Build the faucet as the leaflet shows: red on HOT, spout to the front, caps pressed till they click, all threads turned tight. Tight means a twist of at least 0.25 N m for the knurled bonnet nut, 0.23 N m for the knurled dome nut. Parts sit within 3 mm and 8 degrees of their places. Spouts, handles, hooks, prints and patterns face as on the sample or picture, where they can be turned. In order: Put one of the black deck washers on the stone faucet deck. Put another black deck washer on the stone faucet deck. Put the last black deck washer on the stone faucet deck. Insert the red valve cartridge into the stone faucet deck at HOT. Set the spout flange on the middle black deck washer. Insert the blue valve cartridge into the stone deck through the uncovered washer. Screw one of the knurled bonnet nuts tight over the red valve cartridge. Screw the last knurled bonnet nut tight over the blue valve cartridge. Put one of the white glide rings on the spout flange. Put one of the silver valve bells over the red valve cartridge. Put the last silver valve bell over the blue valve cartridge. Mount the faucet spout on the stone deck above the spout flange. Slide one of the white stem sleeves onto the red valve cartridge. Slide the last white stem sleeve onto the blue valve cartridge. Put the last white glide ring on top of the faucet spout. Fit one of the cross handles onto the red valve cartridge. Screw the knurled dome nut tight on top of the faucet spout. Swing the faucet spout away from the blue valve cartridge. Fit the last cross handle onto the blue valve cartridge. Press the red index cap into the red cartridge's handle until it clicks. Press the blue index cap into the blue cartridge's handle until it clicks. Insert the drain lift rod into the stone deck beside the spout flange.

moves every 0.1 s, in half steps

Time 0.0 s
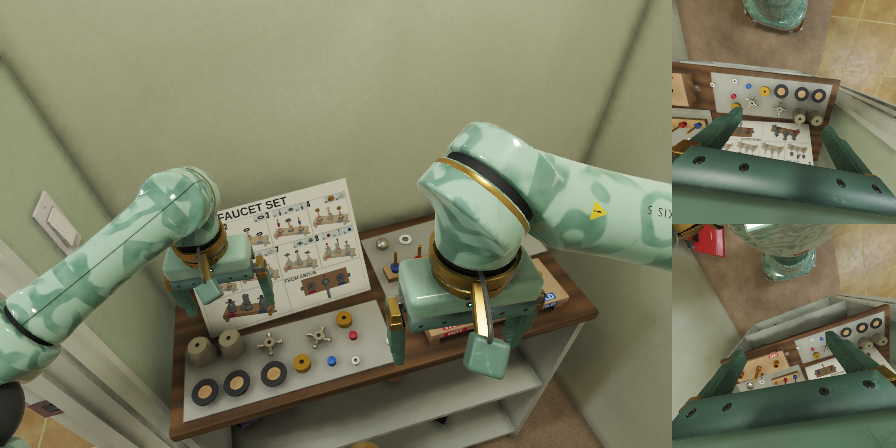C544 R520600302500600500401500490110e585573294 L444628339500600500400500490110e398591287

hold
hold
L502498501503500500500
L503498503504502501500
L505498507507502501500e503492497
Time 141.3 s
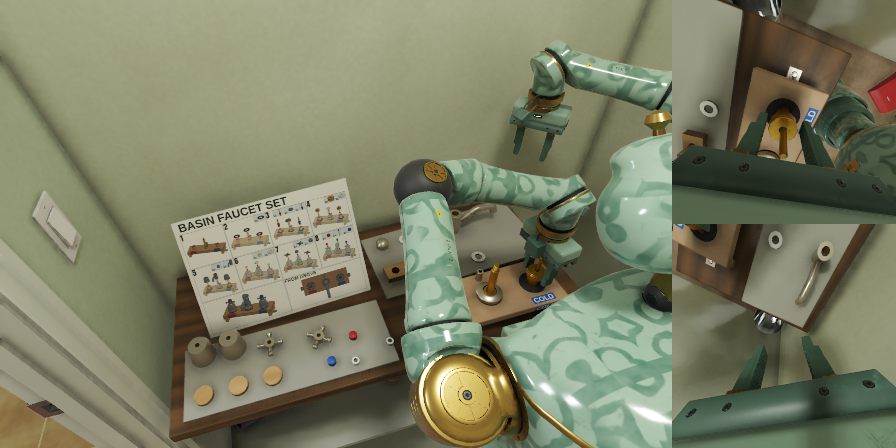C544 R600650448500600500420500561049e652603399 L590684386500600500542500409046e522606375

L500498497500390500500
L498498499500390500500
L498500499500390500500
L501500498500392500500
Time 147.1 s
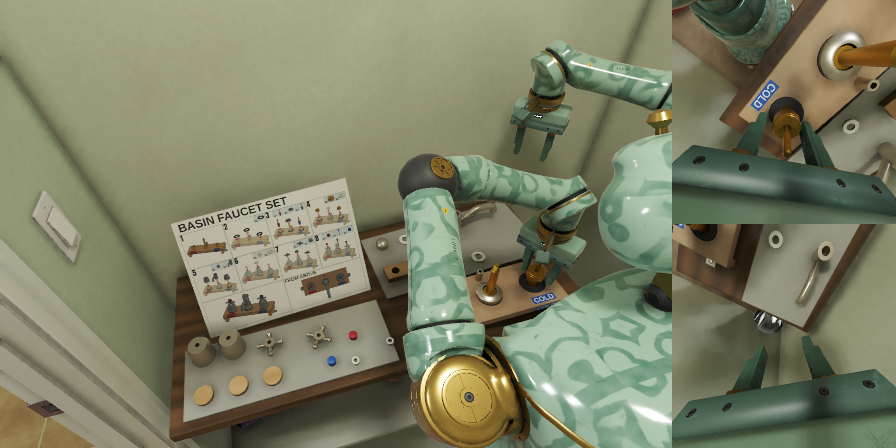C544 R601650448500600500420500561049e652603399 L590684385500600500435500576046e524602374

L500500500500476500500
L500500500500432500500
L501498498500400500500
L498498499500390500500
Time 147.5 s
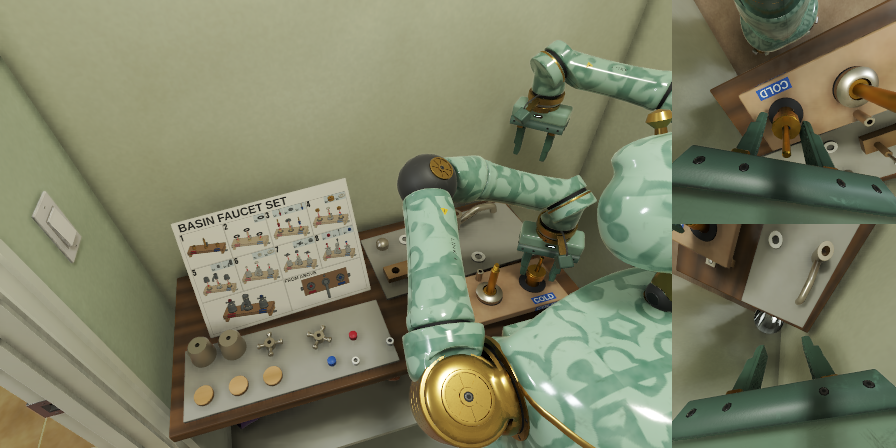C544 R601650448500600500420500561049e652603399 L590685386500600500409500541046e524603374

L498500499501390498500
L500500500501388498500
L501498498498388499500
L501498498498390499500
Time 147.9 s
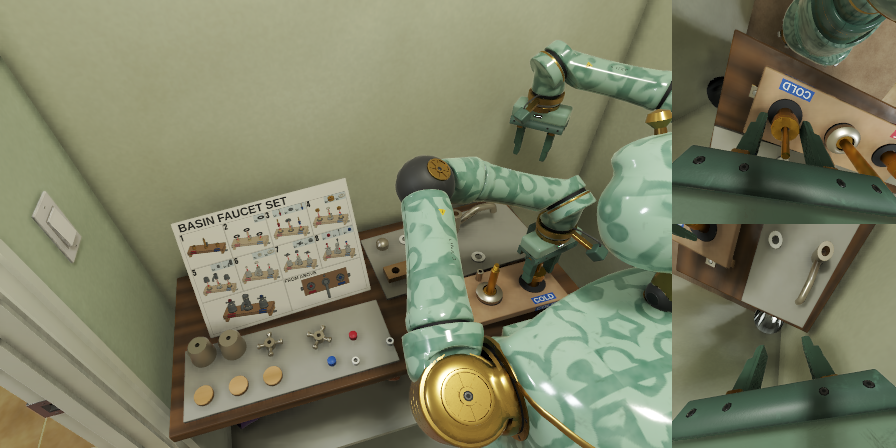C544 R600650448500600500420500561049e652603399 L590685386500600500413500451046e523603374

L498498499500388500500
L498500499500388500500
L501500498500390500500
L501500498500390500500
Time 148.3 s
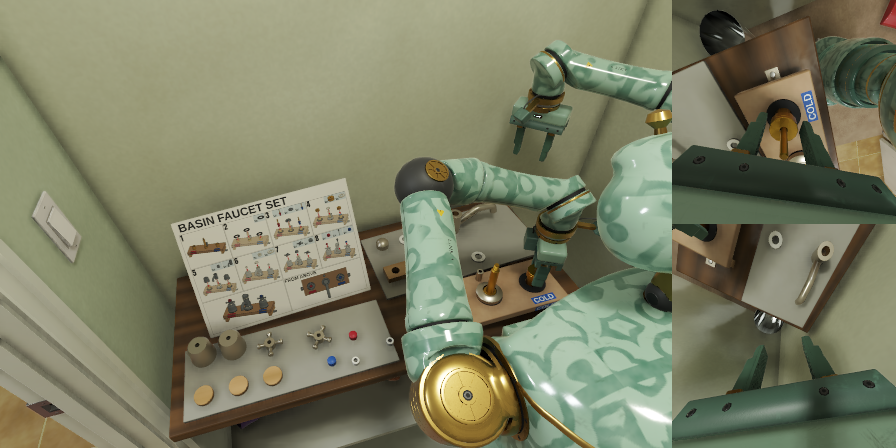C544 R600650448500600500420500561049e652603399 L590685386500600500477500403046e523604374

L498498499500390500500
L498498499500388500500
L500500500500388500500
L500500500500390500500
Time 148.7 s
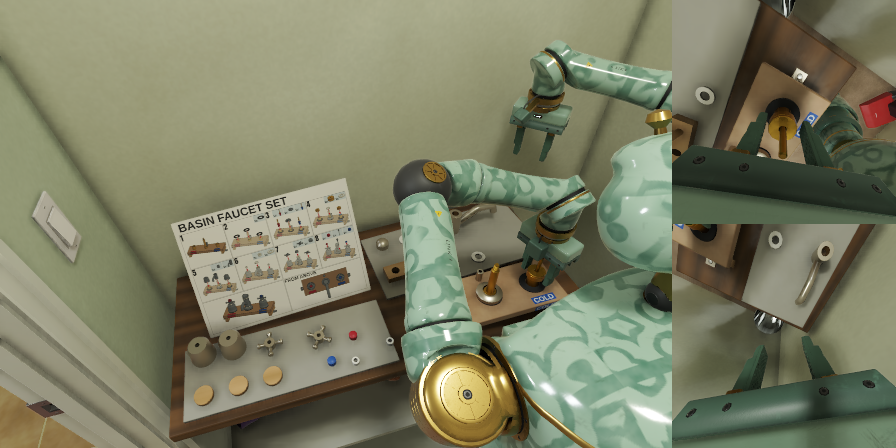C544 R600650448500600500420500561049e652603399 L590685386500600500557500418046e522606375

L501498498500390500500
L500498497500390500500
L500500497502388501500
L498500499502388501500
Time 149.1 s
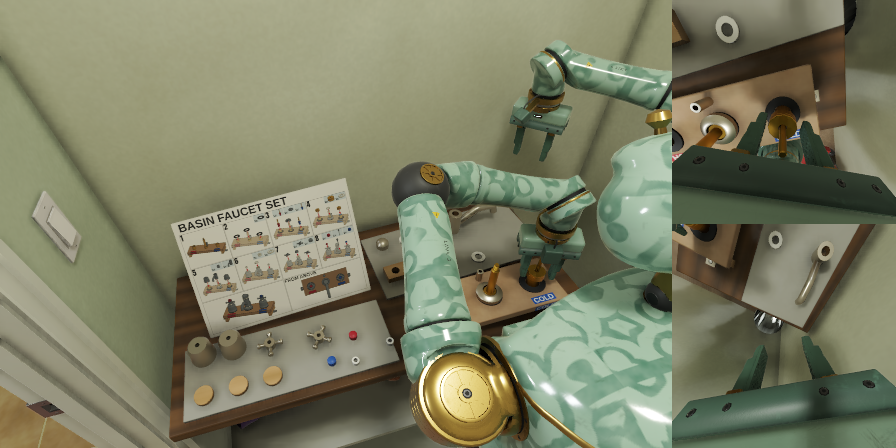C544 R600650448500600500420500561049e652603399 L589685386500600500597500476046e521607375

L501500498500390500500
L500498500500390500500
L500498500500388500500
L501500498500388500500
